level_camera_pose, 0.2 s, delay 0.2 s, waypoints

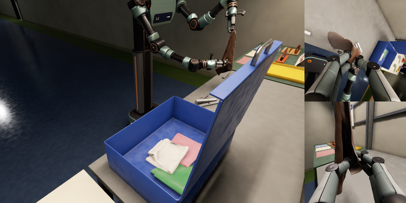R 516 437 1212, 98 -4 19, 19 0 -98, 0, tips 0 -2 145, 12 3 146, -12 2 147. L 526 239 1244, -1 86 -52, -19 -51 -84, 0, tips 0 -10 140, 12 1 144, -12 4 143. Base. Camera 1458, 0 54 84, 100 0 0
R629609553598496519519500402000t500500500i500500500m500500500 L631560561499586448481449416000t500500500i500500500m500500500 B500500500

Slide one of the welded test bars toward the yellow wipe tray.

R626607551598505521521494402000t500528479i500477486m500474484 L632560562497585448462451422000t500484487i500519488m500516490 B501500500
